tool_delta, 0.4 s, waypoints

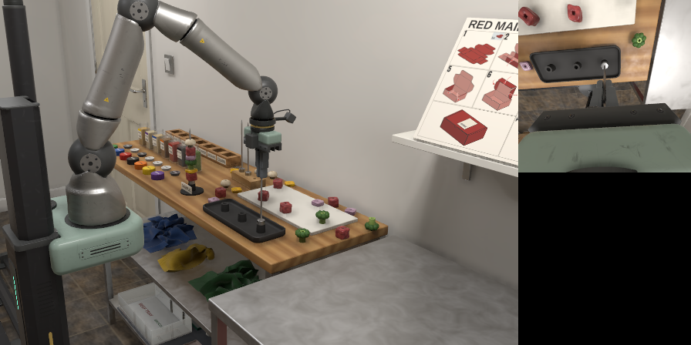R 10 473 1435, -1 100 0, 58 0 -81, 4. Base. Camera 1532, 0 31 95, 100 0 0

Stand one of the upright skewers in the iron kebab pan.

R500500500500501500522 B500500500
